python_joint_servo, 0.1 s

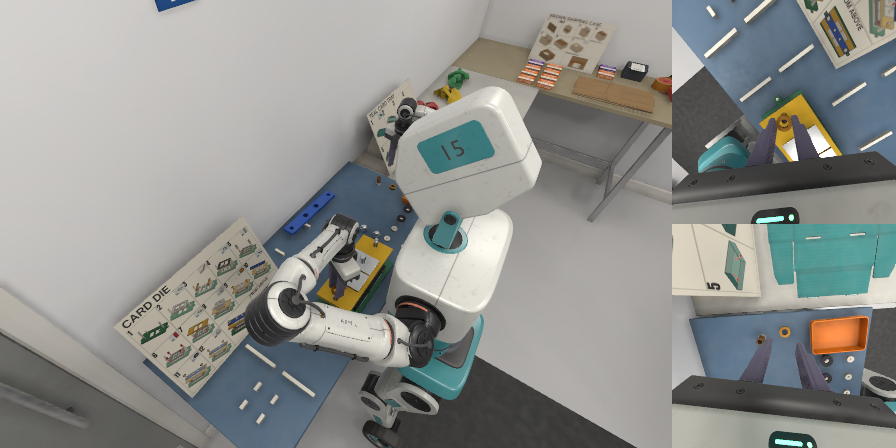R joints 123 86 -113 96 -87 99 -65, 382 -518 1002, 0 0 -100, -97 25 0, 44. L joints 136 33 -114 133 120 -72 146, 289 123 1033, 3 5 -100, 87 -50 0, 28. Torso joints 373. Base. Camera 39 569 1896, 33 -57 -75, -86 -51 2
right.servo_j([2.144, 1.506, -1.977, 1.683, -1.517, 1.728, -1.139])
right.gripper.move(0.044)
left.servo_j([2.373, 0.572, -1.982, 2.313, 2.103, -1.256, 2.556])
left.gripper.move(0.028)
torso.move(0.373)
base.move(0.000, 0.000, 0.000)

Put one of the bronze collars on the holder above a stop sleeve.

left.servo_j([2.359, 0.566, -1.995, 2.322, 2.078, -1.238, 2.568])
left.gripper.move(0.000)
